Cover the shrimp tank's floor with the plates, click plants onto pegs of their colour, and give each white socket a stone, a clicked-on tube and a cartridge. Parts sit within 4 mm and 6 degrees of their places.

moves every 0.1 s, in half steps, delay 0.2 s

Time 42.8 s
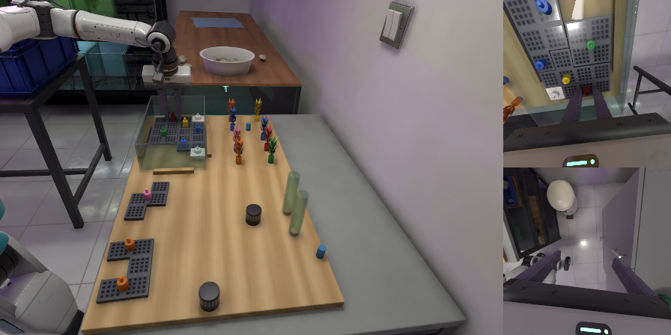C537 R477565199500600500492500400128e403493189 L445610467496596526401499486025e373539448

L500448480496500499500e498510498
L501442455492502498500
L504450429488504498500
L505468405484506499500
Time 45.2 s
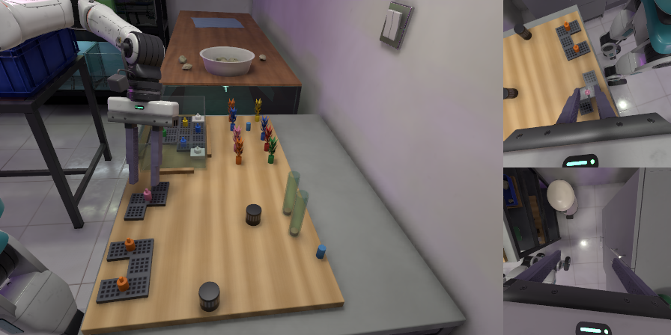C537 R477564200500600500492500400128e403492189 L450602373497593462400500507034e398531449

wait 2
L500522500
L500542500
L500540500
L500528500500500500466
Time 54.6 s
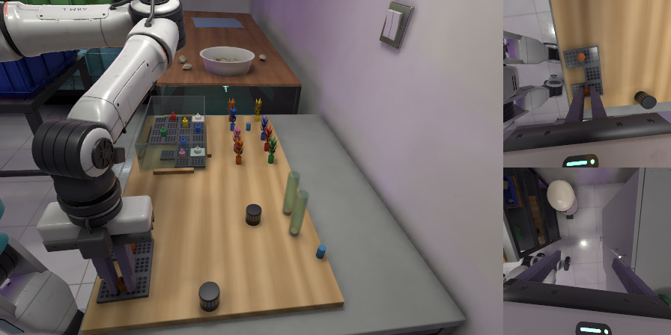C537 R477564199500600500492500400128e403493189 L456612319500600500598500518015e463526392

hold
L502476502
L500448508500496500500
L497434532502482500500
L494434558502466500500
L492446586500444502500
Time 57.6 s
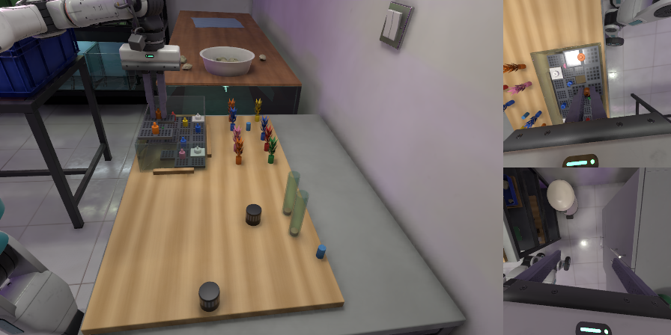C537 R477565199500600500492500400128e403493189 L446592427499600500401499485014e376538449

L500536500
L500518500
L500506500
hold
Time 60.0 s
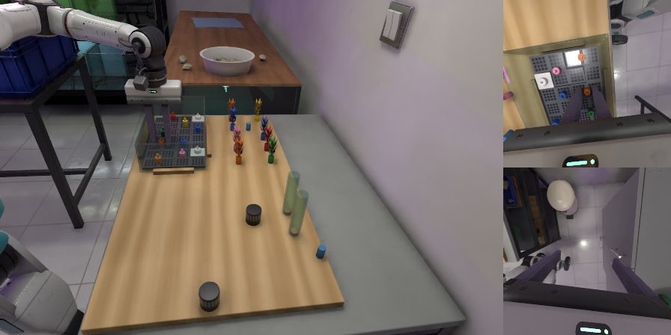C537 R477565200500600500492500400128e403492189 L445609426500600500401500487025e374537448

L539430500500502500500
L567444503500506500500
L589462506500508502517
L601476504500510500500
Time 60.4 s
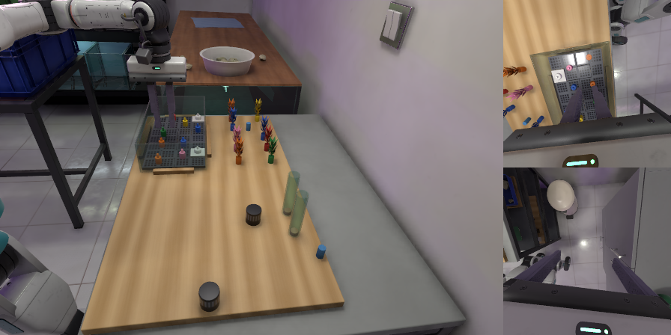C537 R477564199500600500492500400128e403492189 L452594427500600500401500488025e378536449

L605484505500512498500
L607488506500512498500
L603488505500510498500
L595490505502510498500e583476472
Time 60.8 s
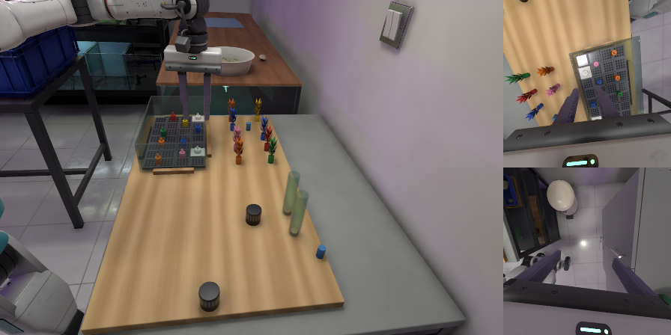C537 R477565199500600500492500400128e403492189 L474589428499600500400499496042e399530449

L582500507502508498500e571476472
L568512506500506498500
L548524504
L524530505
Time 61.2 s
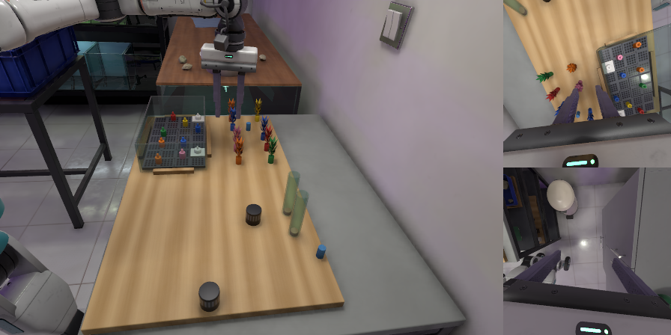C537 R477565199500600500492500400128e403492189 L493588429499600500400499503042e419525443

L507522504
L500512500
hold
hold
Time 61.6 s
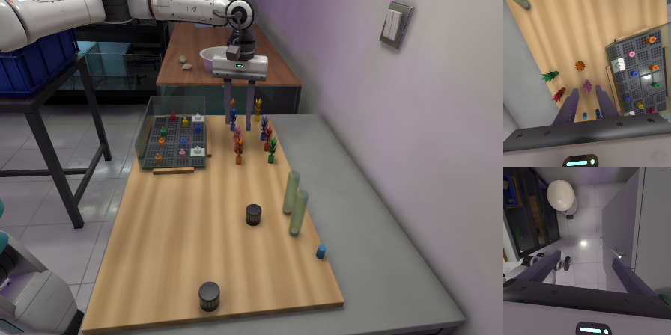C537 R477564200500600500492500400128e403492189 L498593430500600500400500503042e424525441

hold
hold
L500520502
L498540502
L498552500
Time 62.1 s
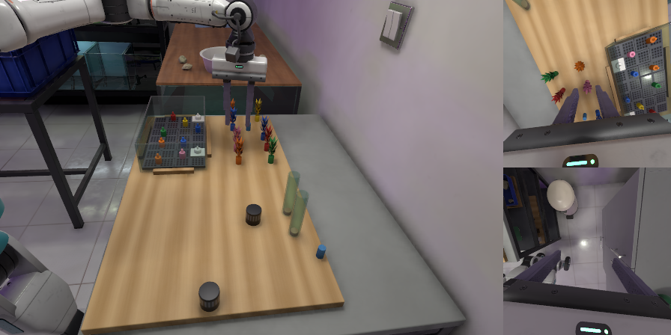C537 R477565199500600500492500400128e403492189 L498593429500600500400500503042e424525441

L500550500
L500536500
L500520500500500500460
L500508500500500500460
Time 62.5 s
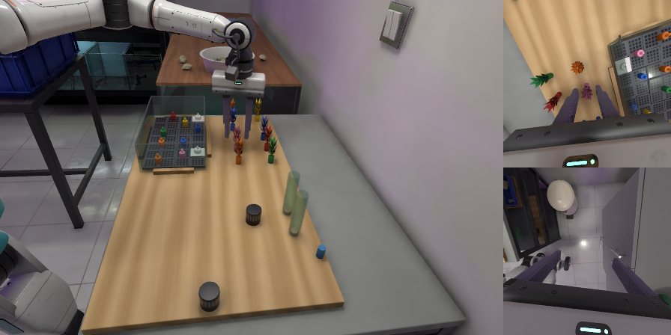C537 R477565199500600500492500400128e403492189 L498604430500600500400500503042e424528441

L500504500500500500460
L500502500500500500463
hold
hold
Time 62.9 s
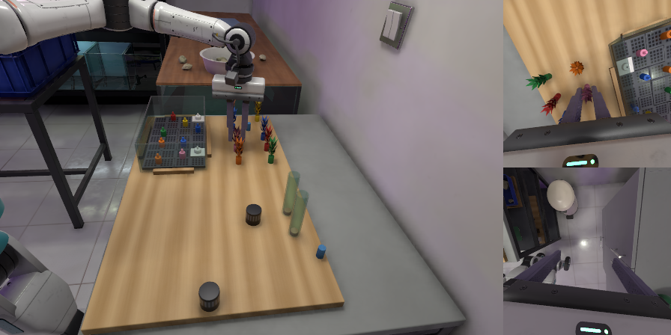C537 R477564199500600500492500400128e403492189 L498606430500600500400500503023e424529441

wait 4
L500484500
L498464500
L495442497
L487428493
L472424486
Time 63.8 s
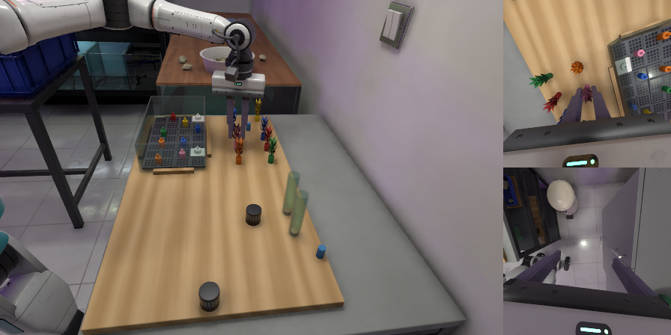C537 R477565200500600500492500400128e403492189 L498602430500600500400500503022e424528441

L455430481
L436444473
L419458465
L410474461
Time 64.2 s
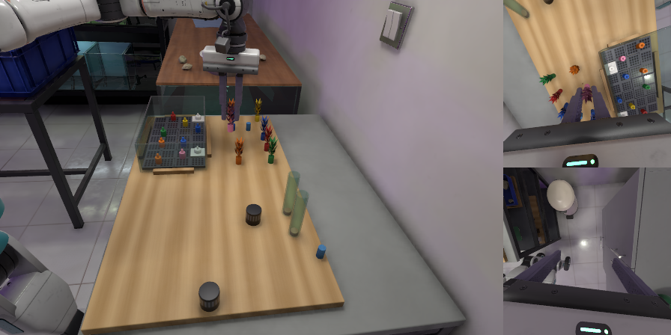C537 R477565199500600500492500400128e403492189 L492586427500600500400500503022e418525444

L408488459
L418510463
L431530469
L455548479
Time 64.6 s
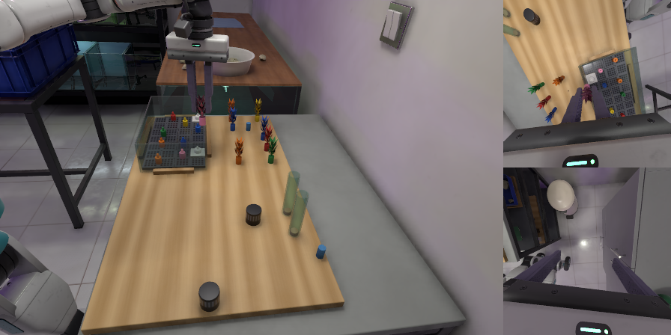C537 R477564199500600500492500400128e403492189 L473580418501600500400501503022e405528448

L476556489
L491548496
L496532499
L500516500
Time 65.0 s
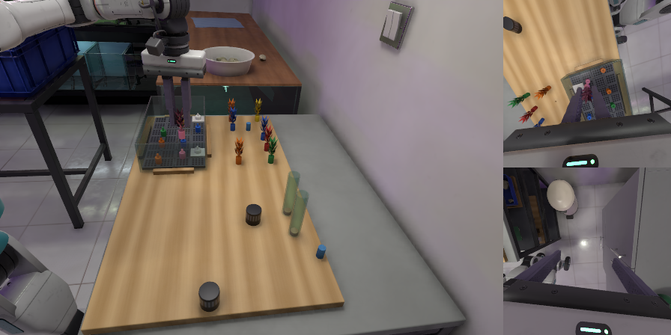C537 R477564199500600500492500400128e403492189 L463589414500600500400500503022e397530449

hold
L500502500
hold
L500500500
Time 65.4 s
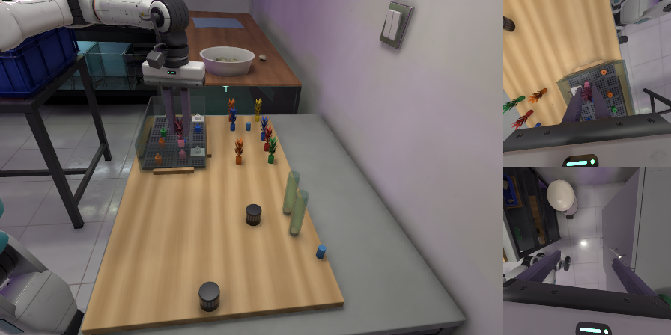C537 R477564199500600500492500400128e403492189 L462593414500600500400500503022e397531449

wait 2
L500508500
L500516500
L500516500
L500510500
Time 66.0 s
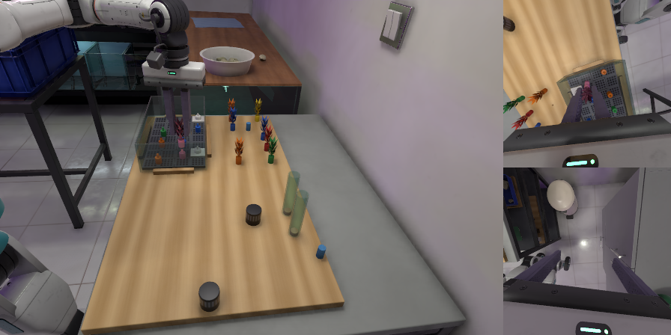C537 R477565199500600500492500400128e403492189 L462594414500600500400500503022e397531449

L500506500
hold
hold
hold
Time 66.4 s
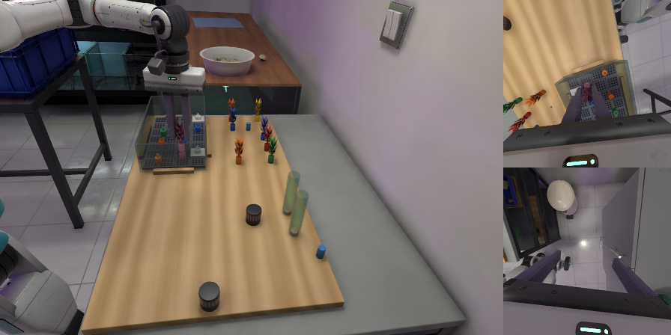C537 R477565199500600500492500400128e403492189 L462597414500600500400500503022e396531449

hold
L500506500
L500514500
L500518500
L500520500
hold
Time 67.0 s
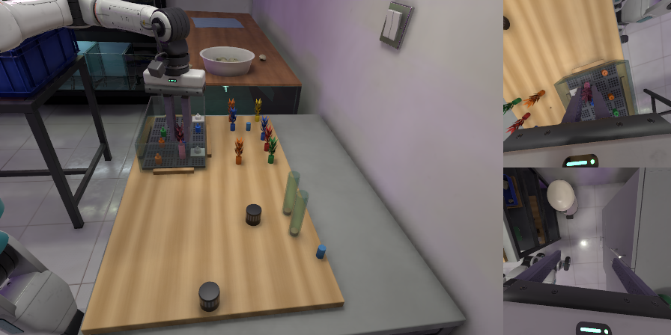C537 R477565199500600500492500400128e403492189 L462598414500600500400500503022e396531449

L500520502500500500500
hold
hold
L500510502
L498502502500500500511
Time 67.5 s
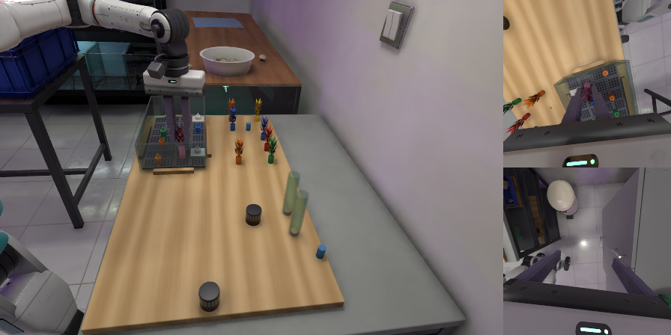C537 R477565199500600500492500400128e403492189 L462598413500600500400500503022e396531449

L498500500
L500500500
hold
L500494500
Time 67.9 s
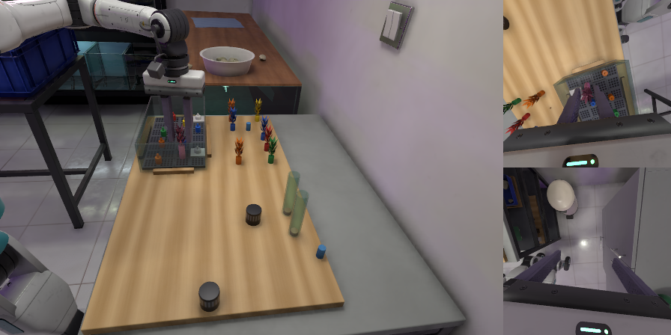C537 R477565200500600500492500400128e403492189 L462598413500600500400500503033e396531450

L500474500
L502450500500500500509
L504432501
L512426500
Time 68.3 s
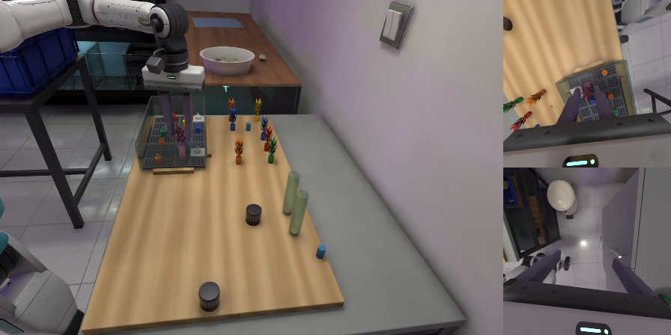C537 R477564200500600500492500400128e403492189 L462594414500600500400500503042e396531450

L541446500
Re500502500 L571470500e568474485
L594492501
L606502501
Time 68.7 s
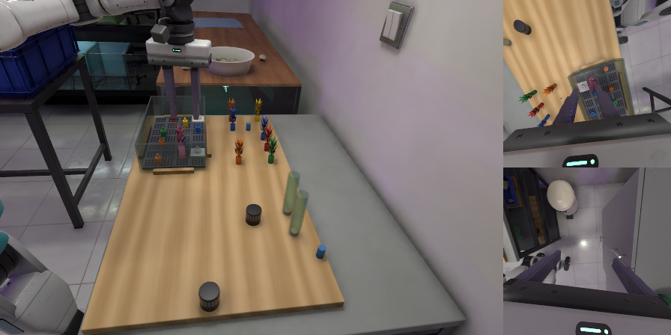C537 R477564199500600500492500400128e403492189 L468581414500600500400500504042e401529449

L602516501
L596524501
L573538501
L551548500
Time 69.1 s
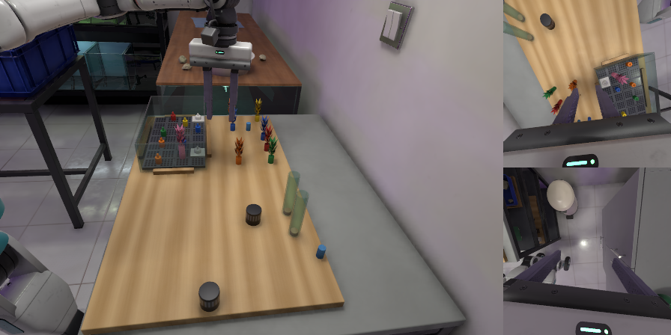C537 R477564199500600500492500400128e403493189 L490582414499600500400499503042e419523443

L526546501
L510536502
L502522500
hold
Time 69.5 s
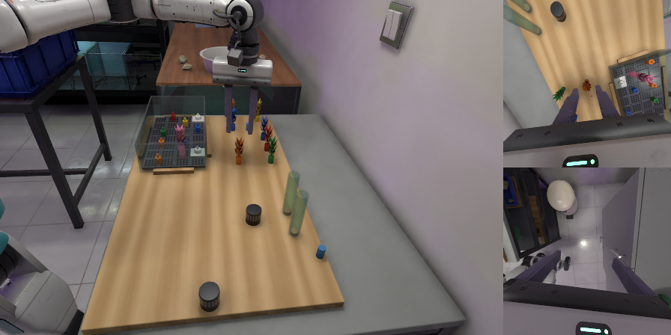C537 R477564200500600500492500400128e403493189 L500591414499600500400499504042e429524438

hold
hold
hold
L500522500
L500542500
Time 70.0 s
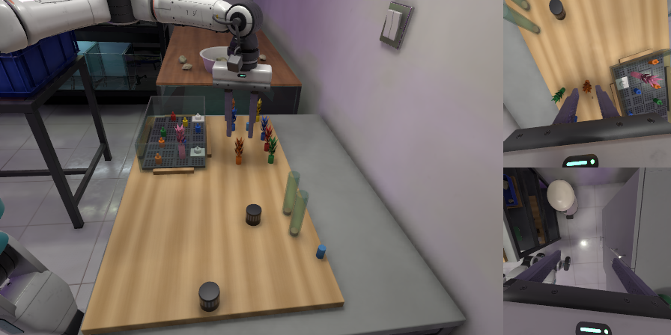C537 R477564199500600500492500400128e403493189 L500593414500600500400500504042e429525438

L500552500
L500550500
L500536500
L500520500500500500460
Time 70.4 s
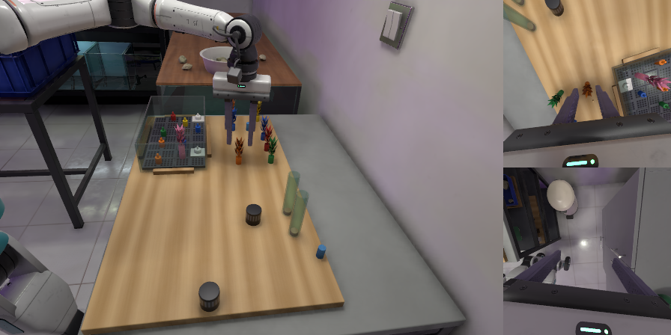C537 R477565200500600500492500400128e403493189 L500600414500600500400500504042e429527438

L500508500500500500460
L500506500500500500460
hold
L500500500500500500474
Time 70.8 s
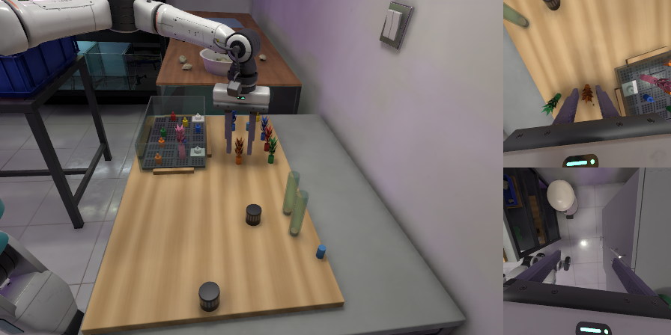C537 R477565199500600500492500400128e403493189 L500606414500600500400500503042e429529438

hold
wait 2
L500482500e496488501
L498460500
L494438501
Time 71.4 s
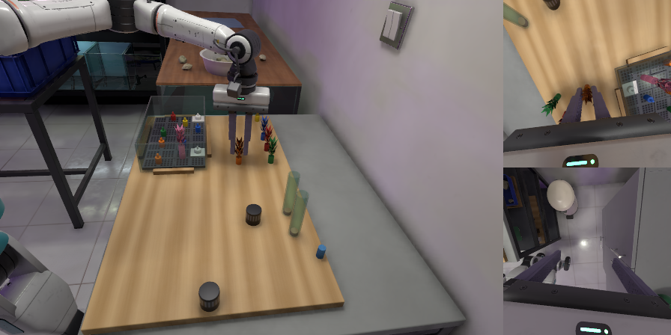C537 R477565199500600500492500400128e403493189 L500606414500600500400500504022e429529438

L487426503
L470426508
L449434512
L425448517
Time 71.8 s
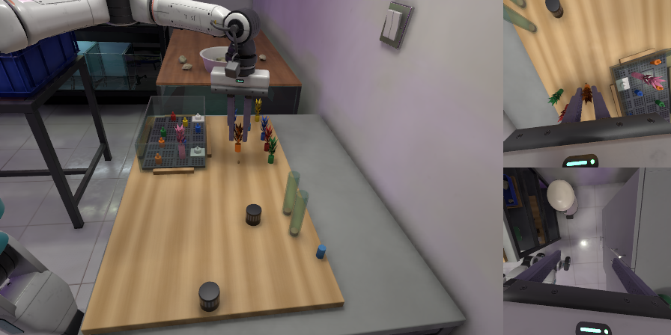C537 R477565199500600500492500400128e403493189 L499594414500600500400500503022e427525439

L406462521
L397476524
L395488523
L393494525
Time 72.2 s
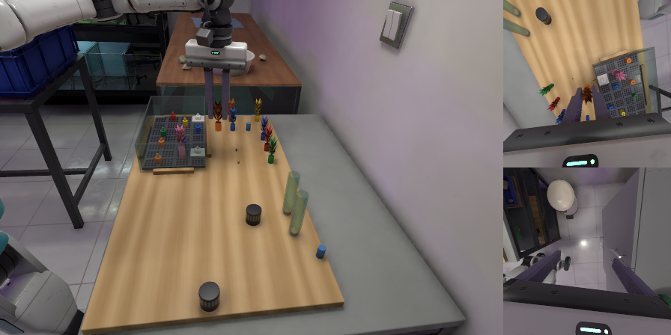C537 R477565199500600500492500400128e403493189 L483582418501600500400501503022e413525445

L393498525
L401512523
L414528519e415540497
L440546514
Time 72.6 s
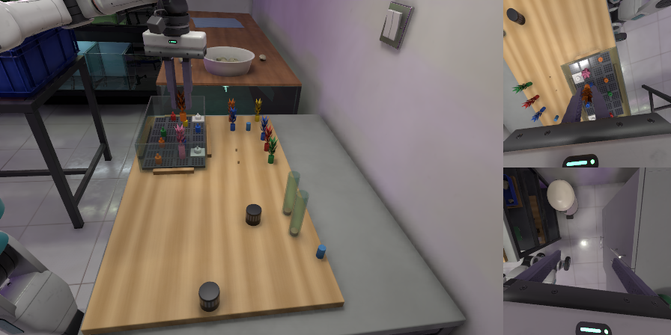C537 R477565199500600500492500400128e403493189 L460580423501600500400501503022e392532450

L466556507
L483550503
L496536501
L500518500
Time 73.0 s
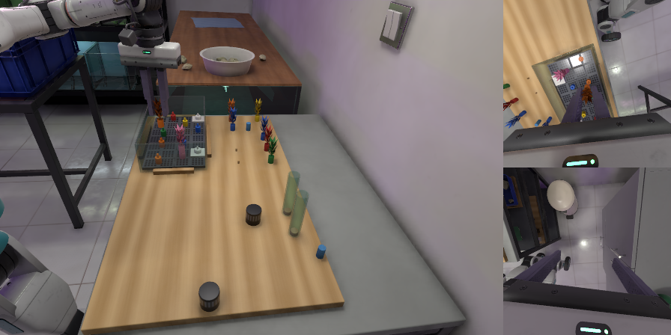C537 R477564200500600500492500400128e403492189 L446589426500600500400500503022e377539449

L500506500
L500502500
hold
hold
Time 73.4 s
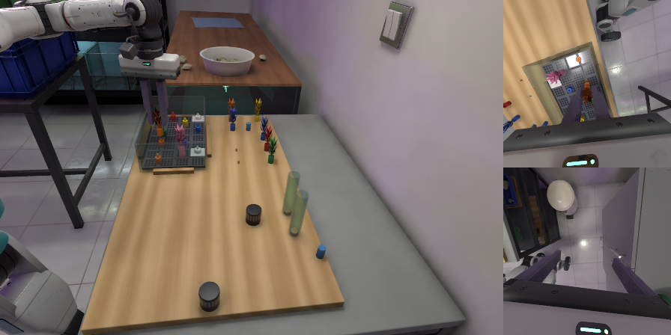C537 R477565199500600500492500400128e403492189 L445594426500600500400500504022e375539448

hold
L500508500
L500514500
L500514502
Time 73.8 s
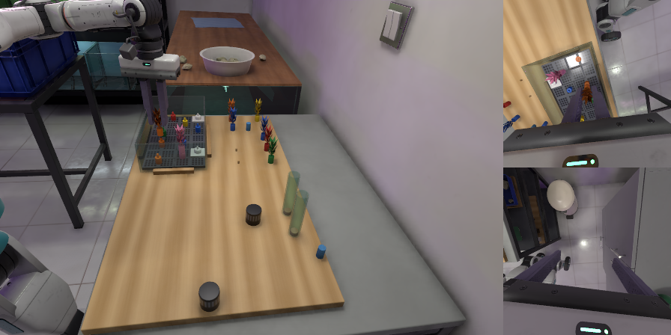C537 R477565199500600500492500400128e403492189 L445594426500600500400500503022e375539448

L500512500
hold
L500502500
hold
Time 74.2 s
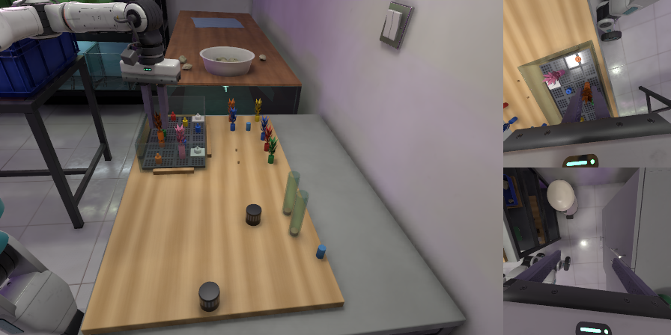C537 R477564199500600500492500400128e403492189 L445597426500600500400500503022e374539448

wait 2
L500508500
L500516500
L500518500
L500518500e496508499
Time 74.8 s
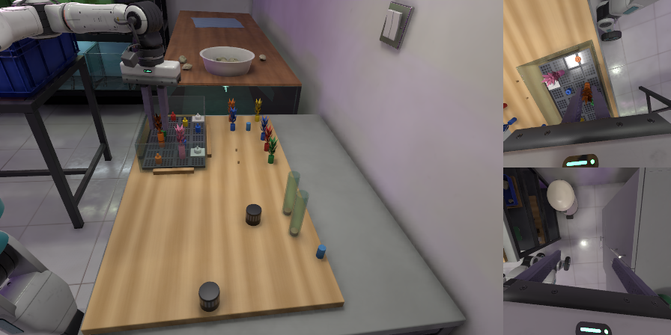C537 R477565199500600500492500400128e403492189 L445598426500600500400500503022e374538448

L500518500
hold
hold
L500510500
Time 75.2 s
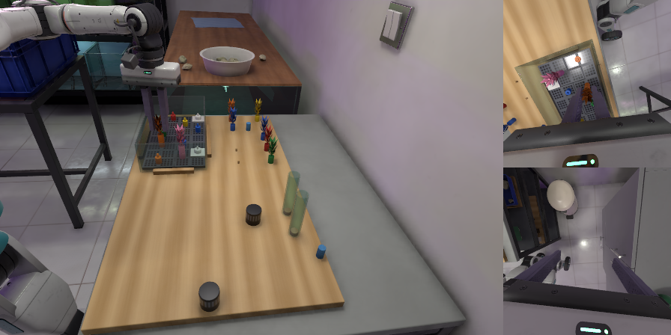C537 R477565199500600500492500400128e403492189 L445599426500600500400500503022e374539448

L500502500500500500511
L500500500
hold
hold
L500494500
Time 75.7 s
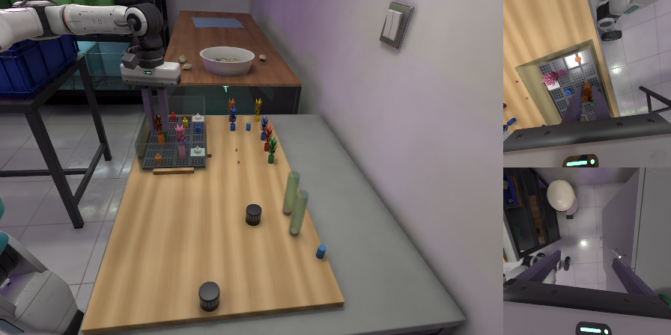C537 R477565199500600500492500400128e403493189 L445599426500600500400500503030e374539448

L502474500
L502452500500500500509
L504434503
L507428506
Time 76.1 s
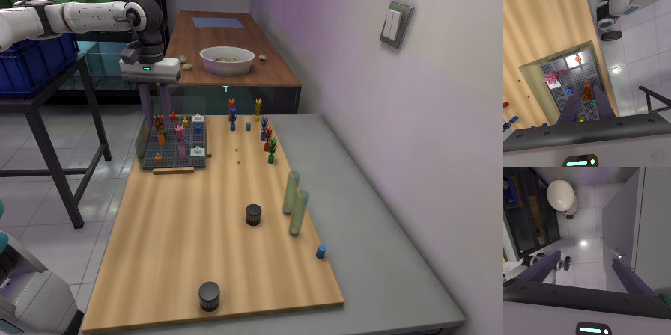C537 R477564200500600500492500400128e403492189 L445596426500600500400500503033e374539448

L529446520
L554470536
L572492549
L582506558
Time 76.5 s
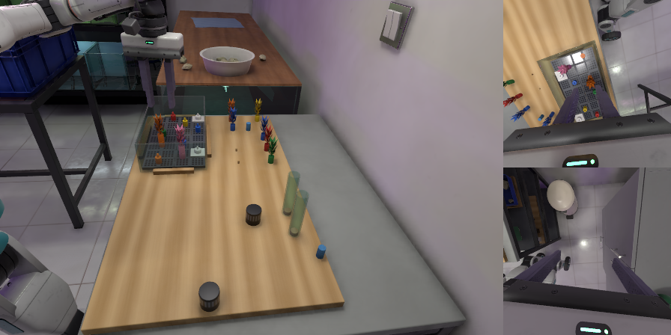C537 R477564199500600500492500400128e403492189 L450582430500600500400500503042e379537449

L586512560
L588512561
L588514561
L586514560
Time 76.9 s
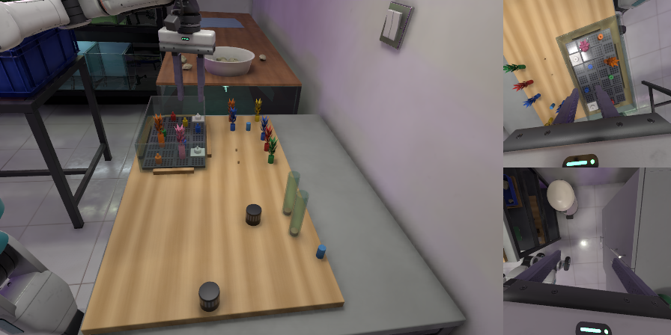C537 R477564200500600500492500400128e403492189 L468582442499600499400499503042e393532450

L580512557e576476479
L571514551
L559522543
L545534532
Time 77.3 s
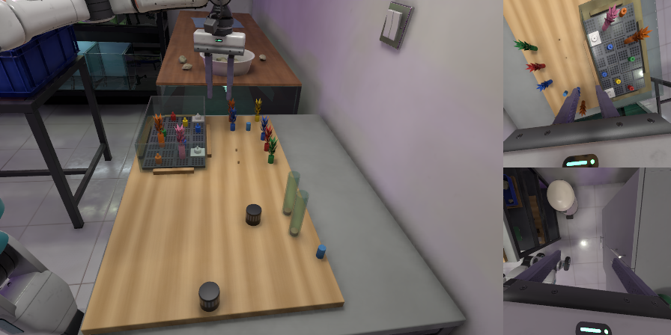C537 R477564200500600500492500400128e403492189 L486585455499600499400499503042e410527447

L525534519
L508530510
L501518504
hold
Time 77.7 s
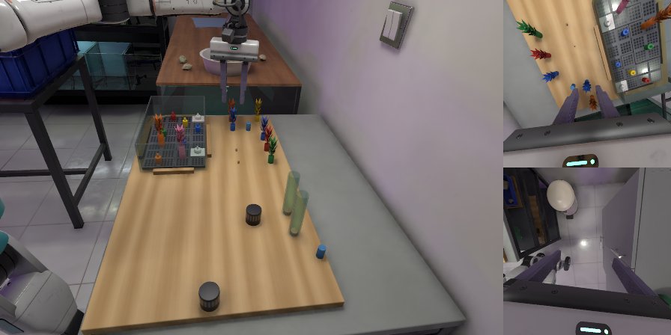C537 R477565200500600500492500400128e403492189 L494591460500600500400500503042e421526443

hold
L500500500
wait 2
L500520500
L500542498
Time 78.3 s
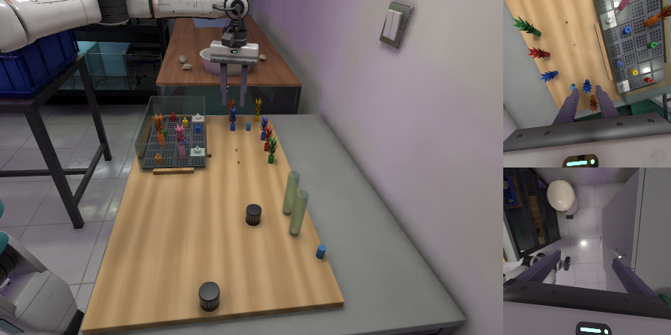C537 R477565199500600500492500400128e403492189 L494593461500600500400500503042e420526443

L498552500
L500548500
L500534500
L500520500500500500460
